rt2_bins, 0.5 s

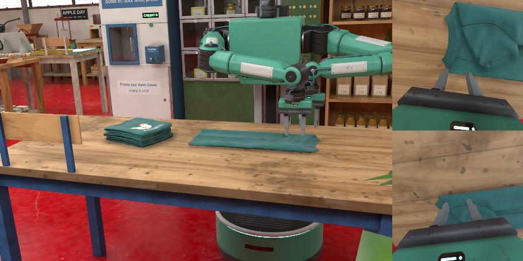R 591 191 76, -2 0 -100, 5 -100 0, 44. L 430 226 63, 11 0 -99, -7 -100 0, 44. Base. Camera 2070 340 532, -90 -32 -29, -32 95 -5

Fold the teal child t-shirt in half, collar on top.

0 123 150 109 128 129 118 152 129 130 119 128 128 138 152 128 128 128
